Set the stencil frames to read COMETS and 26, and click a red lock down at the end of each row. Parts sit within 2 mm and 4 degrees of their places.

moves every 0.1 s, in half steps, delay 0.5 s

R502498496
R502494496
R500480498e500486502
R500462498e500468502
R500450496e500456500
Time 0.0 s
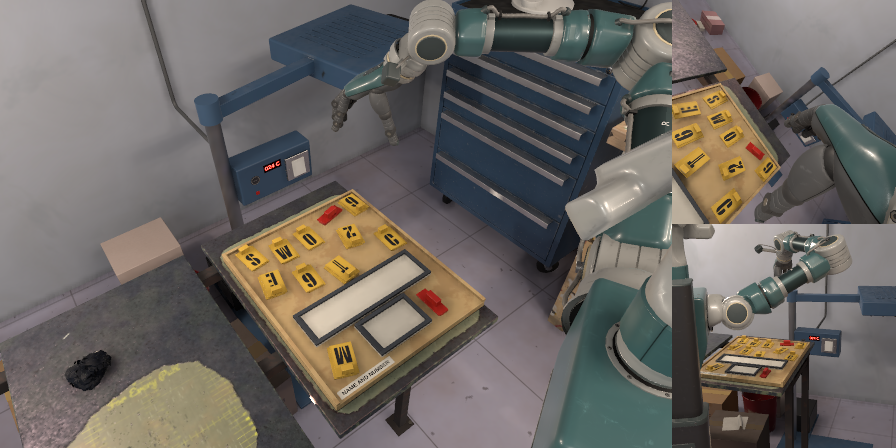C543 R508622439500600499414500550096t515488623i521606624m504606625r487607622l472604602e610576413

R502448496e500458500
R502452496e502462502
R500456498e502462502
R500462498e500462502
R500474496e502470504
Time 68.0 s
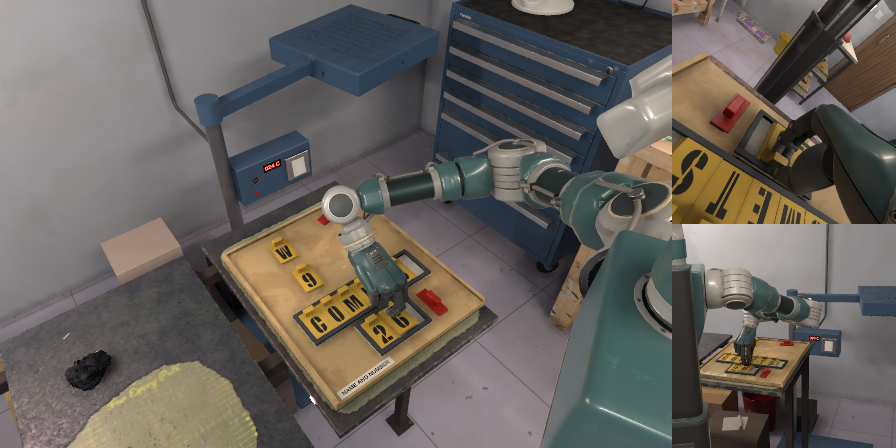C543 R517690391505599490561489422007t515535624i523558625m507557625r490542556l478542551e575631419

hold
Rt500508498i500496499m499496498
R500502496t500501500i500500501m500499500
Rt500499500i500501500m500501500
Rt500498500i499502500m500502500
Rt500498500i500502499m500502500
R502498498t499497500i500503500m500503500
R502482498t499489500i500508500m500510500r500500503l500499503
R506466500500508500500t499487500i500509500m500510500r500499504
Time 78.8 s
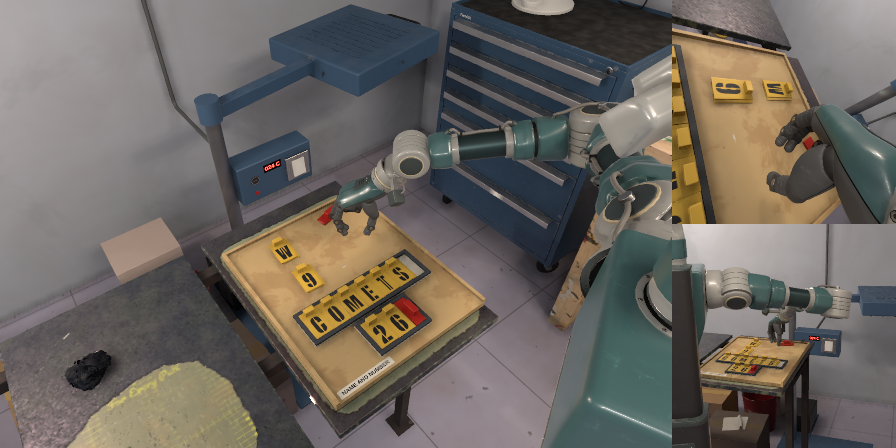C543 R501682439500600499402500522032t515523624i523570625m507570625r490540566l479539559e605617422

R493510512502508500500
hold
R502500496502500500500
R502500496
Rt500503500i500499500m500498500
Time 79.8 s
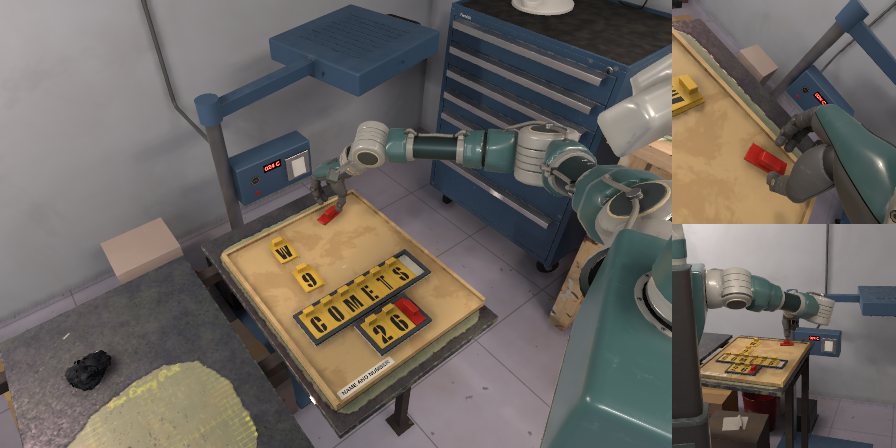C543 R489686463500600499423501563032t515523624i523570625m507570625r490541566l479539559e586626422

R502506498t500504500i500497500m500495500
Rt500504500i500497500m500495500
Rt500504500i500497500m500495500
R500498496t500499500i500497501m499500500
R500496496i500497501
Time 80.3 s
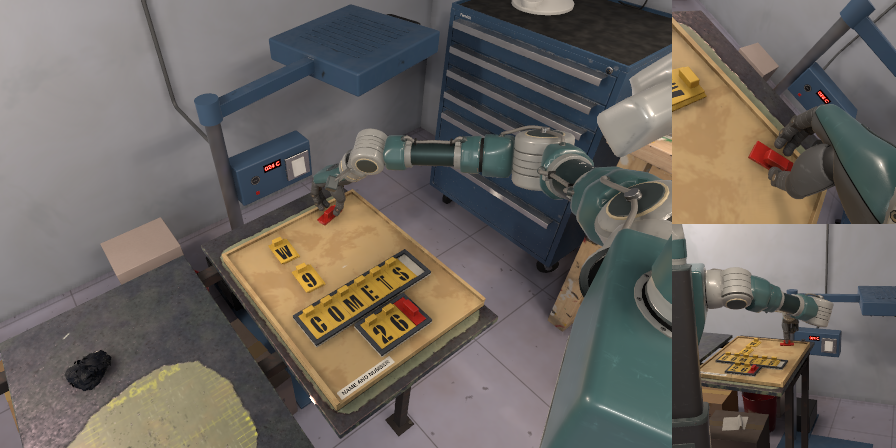C543 R488691463500600500423501563019t515530624i523566625m507563625r490541566l479539559e585628421

R502484496i500496500m500501499
R506468494500498500500i500494500
R521454479500484500500i500494500
R538448458498466498500t500502499i500499499
R557462443498450498500t501509498i499497498m500497499r500500499
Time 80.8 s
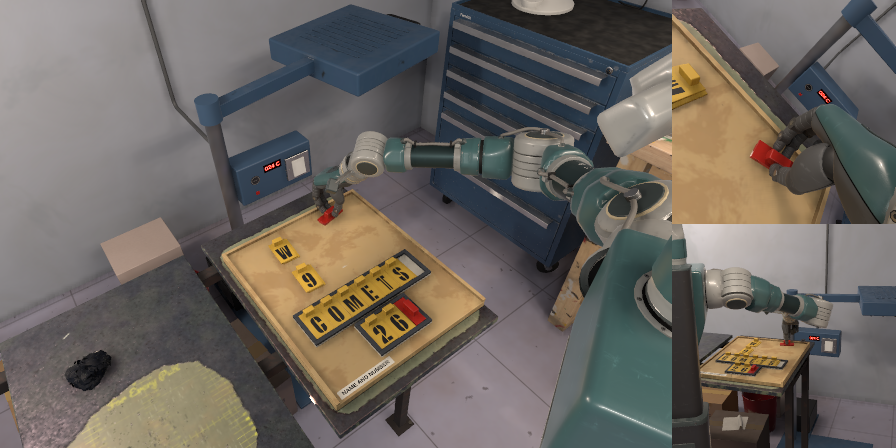C543 R488691463500600500423500563013t515533625i523562625m507559626r490541566l479539559e585628421

R569482433496440498500t502516495i499495497m499494497r500500497l500500497
R573494428494438498500t502518494i499492497m499492497
R572498426494436498500r500500497
R572500426494436500500i498491497r500500497l501501498
R572500426494436500500t502515495l501501498
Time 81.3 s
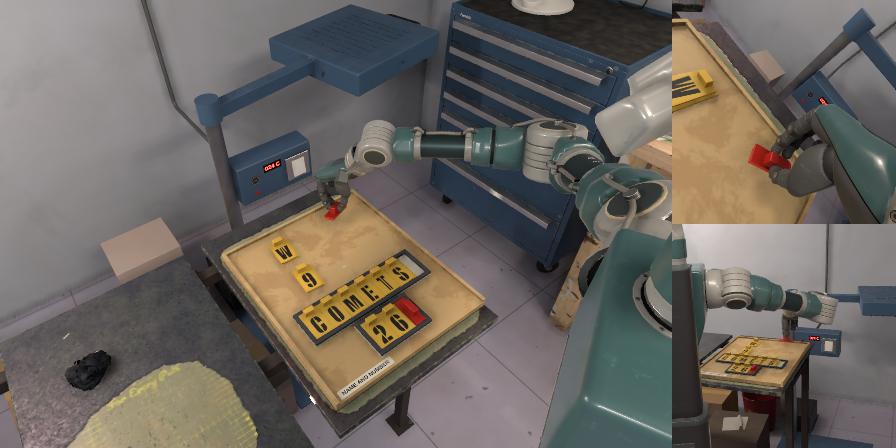C543 R492683459501600499416501554013t515531625i524557626m507560625r490541566l479539559e592623422

R572500426494436500500r500500497l501501498
R571500428492438500500l500500498
R567506433492442500500r500500497l500500498
R559514441494448500500
R540520458496464500500r499501498l500501498
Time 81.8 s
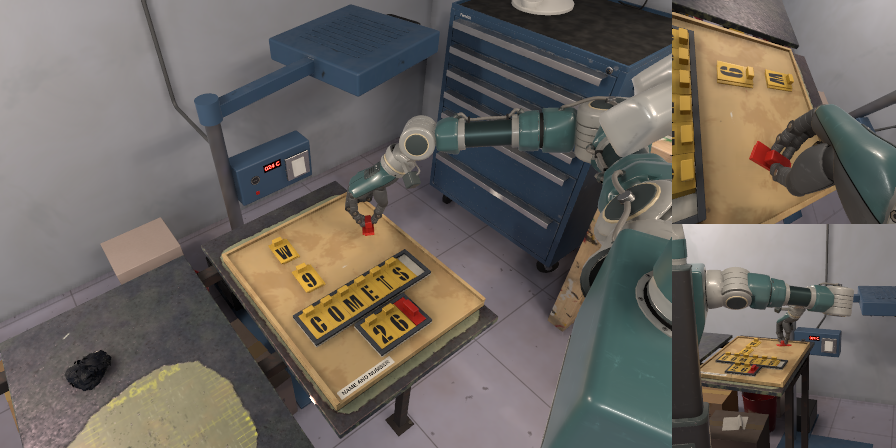C543 R511681441503600497400503501009t515534624i524557625m506559625r490540562l479540556e610613421

R521522477496480500500
R509516490
Rt501516495r500501499l500501499
hold
hold
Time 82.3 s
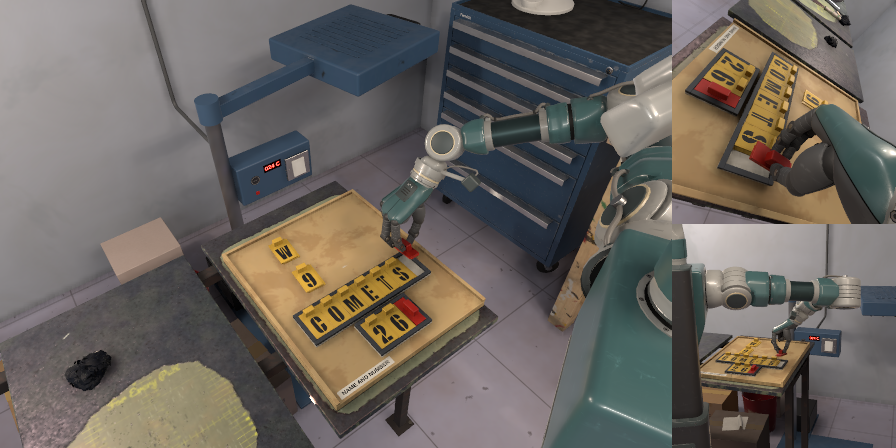C543 R530683423505600494416501446009t515534624i523557625m506558625r491540558l479540553e619605419

R496504496502498502500r500501499
R494508494504498504500
R496512494
R498510496
R500506500
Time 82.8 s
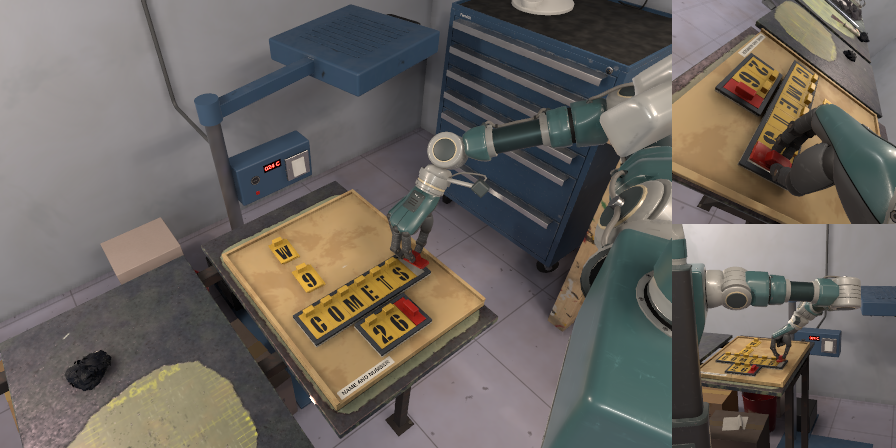C543 R532685421505600493419500442009t515534624i523557625m506559625r490542556l478542551e619606419

R502502502502500502500
R502502500506500504500
R502504496508500506500
R504506494508500506500
R504506492508500506500
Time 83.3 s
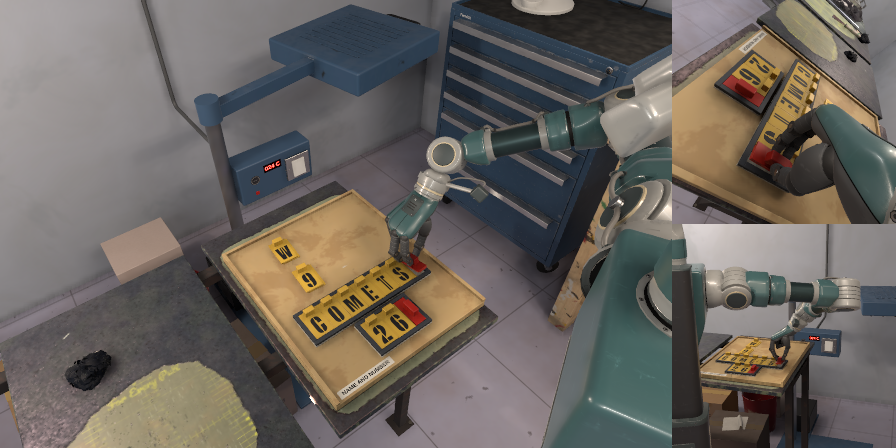C543 R531688421504600494419500441009t515534624i523557625m506558625r490543556l478542551e618607419

hold
hold
hold
R502504498t503528488i497484493m500488494r500500501l500499501
R502506498502500500500t506543475i495476488m499480488
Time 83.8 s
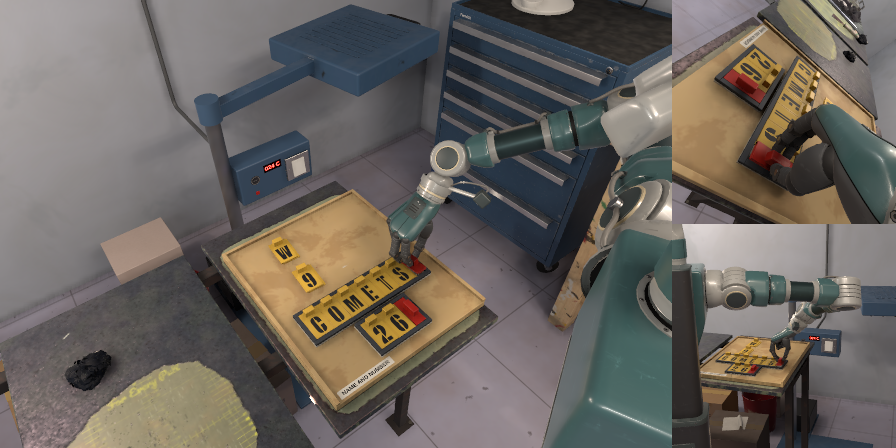C543 R531689421500600499419500441009t515534624i523557625m506558625r490543556l478542551e619605419

R502508496t508548469i495473485m498477486
R502510496t508548468i494472485m498477486
R502514498r500501499l500501499
R500516498
R500520498
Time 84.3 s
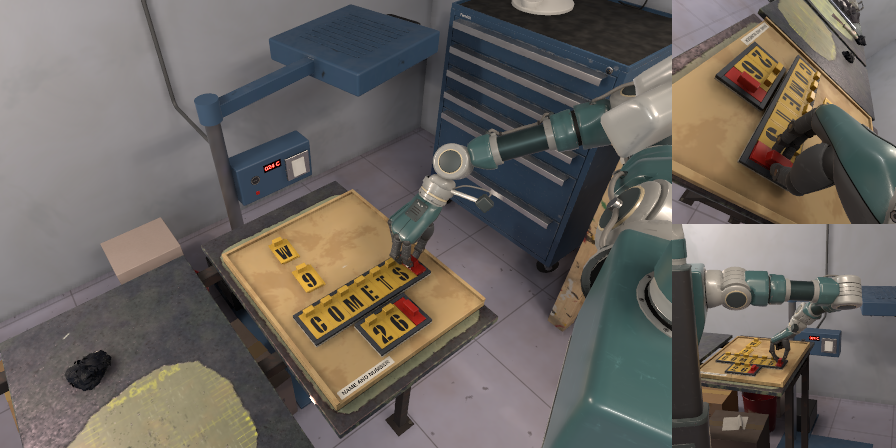C543 R531689421499600501419500441008t515534624i523557625m507558624r490542556l478541551e620604418

R500524498
R500526498t508549467i494474486
R500528498
hold
R500524498
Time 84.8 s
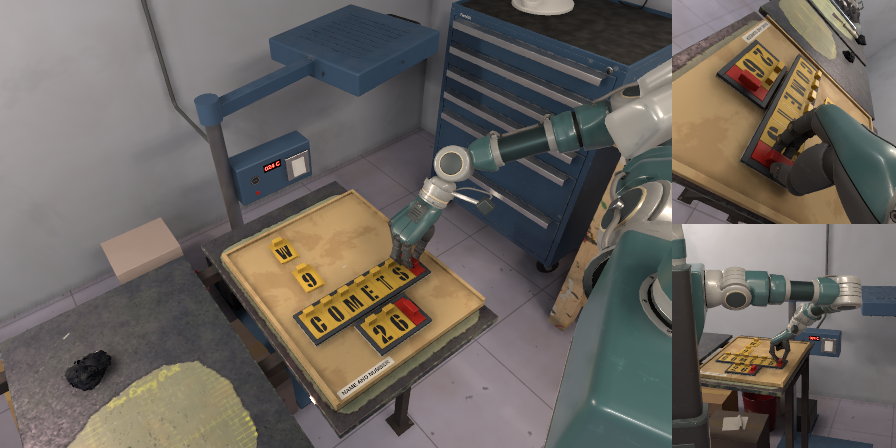C543 R532690421498600503419500441007t515535624i524556625m506557623r490543556l478542551e620605418

R500516498
R500508498498498498500
R500502498
R500498496
R500494496
R500492496
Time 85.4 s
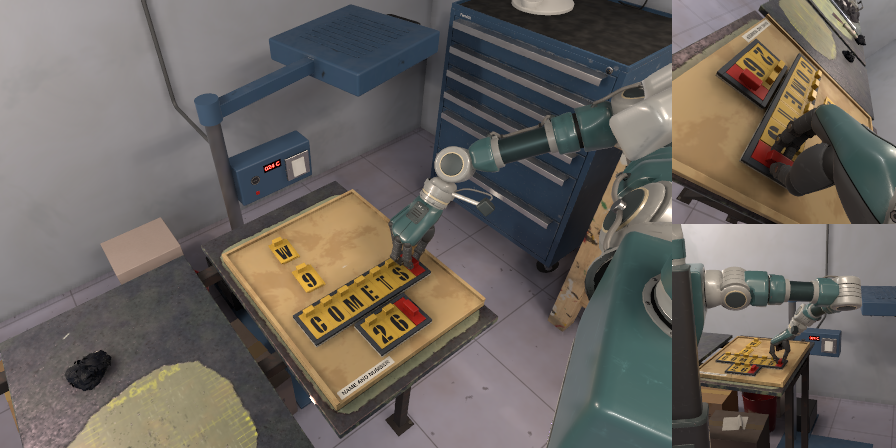C543 R532690421498600503419500442007t516534624i524556625m506557623r490543556l478542551e620605418

hold
R500492496
hold
hold
Rt503528488i497486494m499488494
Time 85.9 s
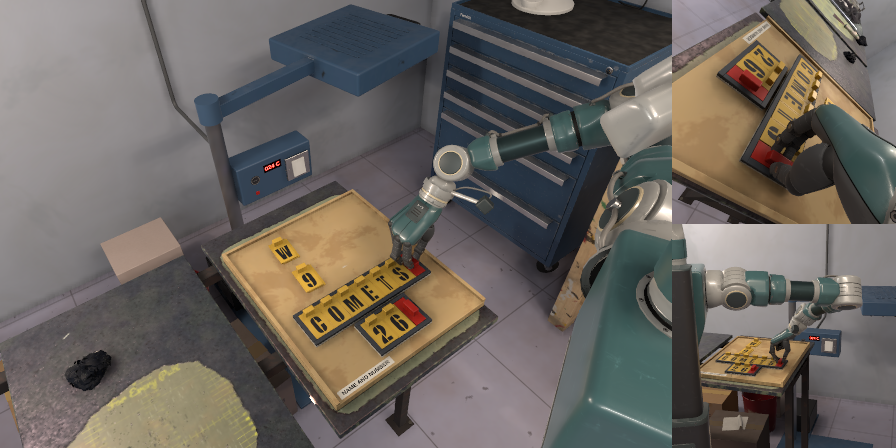C543 R532690421498600502419500441007t516535624i524556625m506557623r490543556l478542551e620604418

R500494498t500501500i500499500m500499500
Rt500499500i500501500m500501500
R500496498t500499500i500502500m500502500
Rt500499499i500502499m500502499
R500494498t500499499i500502499m500502499
R502480496t500493500i499508500m500509501r500498503l501498503
R504462496t500489500i499513500m500515501r500499503l500499503
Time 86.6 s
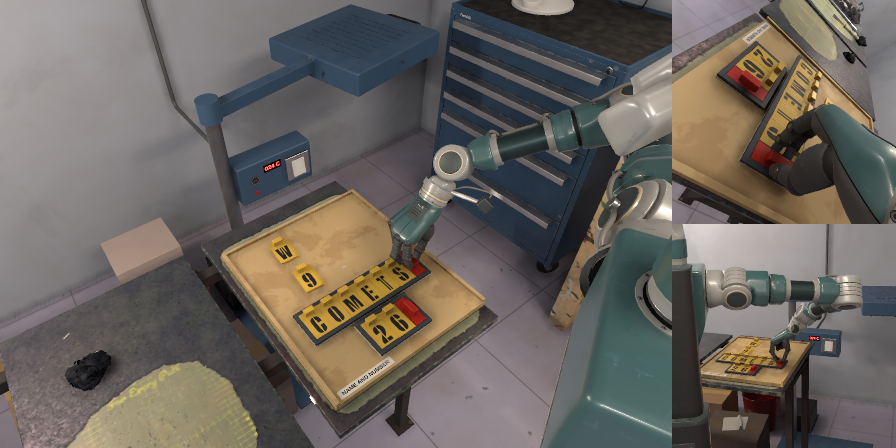C543 R531690421498600502419500441010t516532625i525557626m506558624r490543556l478542551e620604418

R510436498t500486501i499516501m500517502r500498507l500499503
R520414499m501511501r500500504l501498503
R540410502498500498500i500506500m501504501r500500502l501498504
R556420503r500500502e537426472
R552442503498500498500e533444472
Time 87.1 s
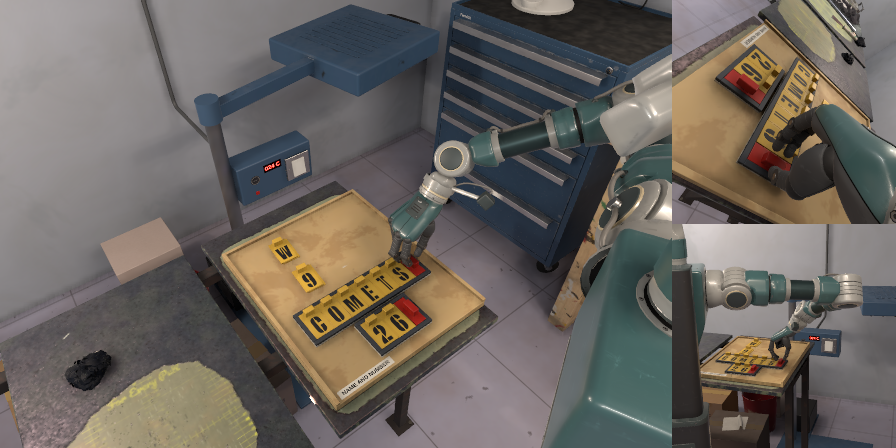C543 R532687421498600502419500441022t516527624i524564625m506565624r490542557l478541552e621603418

R536464500l500500502
R518484499498500498500r500500502
hold
hold
Rr500499501
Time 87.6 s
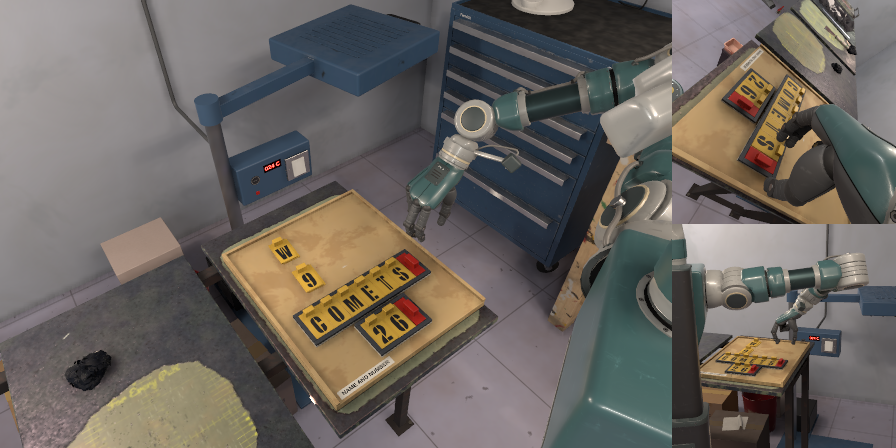C543 R541666422499600501419500441047t516515625i524578625m507578626r490541563l479539557e628587414

hold
hold
hold
hold
hold
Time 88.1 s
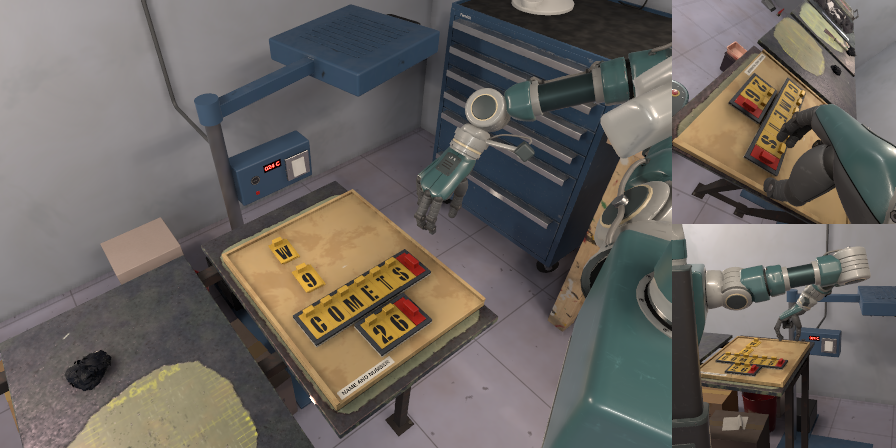C543 R544663422500600500419500441047t516515625i524578625m507578626r490541565l478539559e631582411

hold
hold
hold
hold
hold
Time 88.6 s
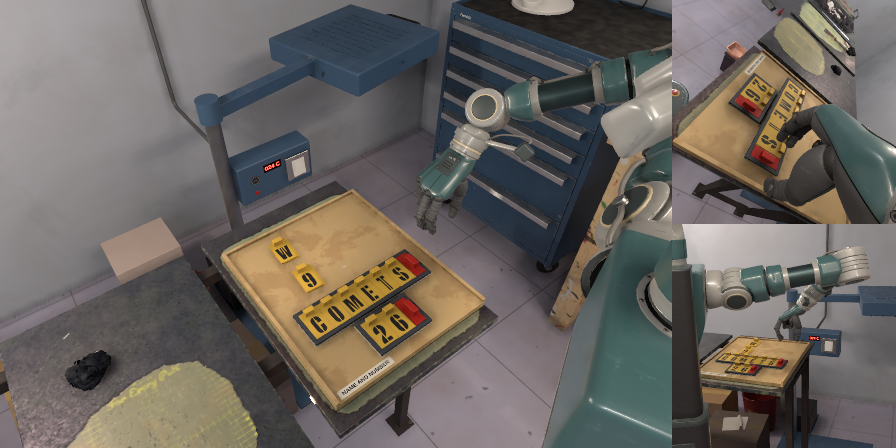C543 R544663422500600500419500441047t516515625i524578625m507578626r490540566l478539559e631582411

hold
hold
hold
hold
hold
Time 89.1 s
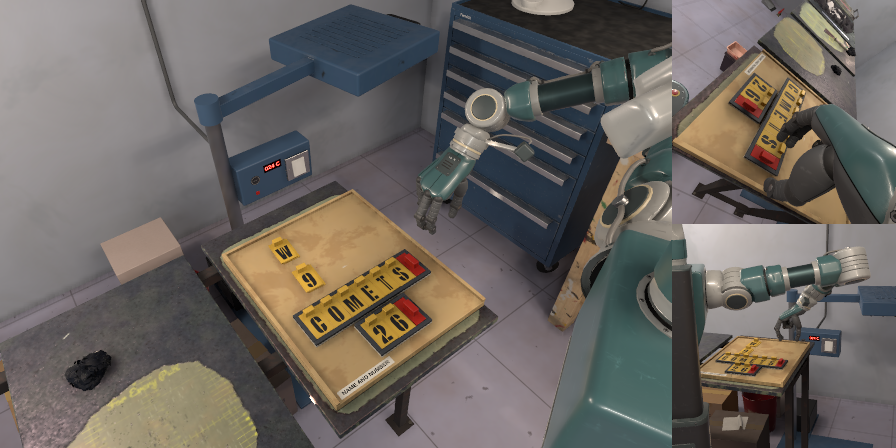C543 R544663422500600500419500441047t516515625i524578625m507578626r490540566l478539559e631582411

done
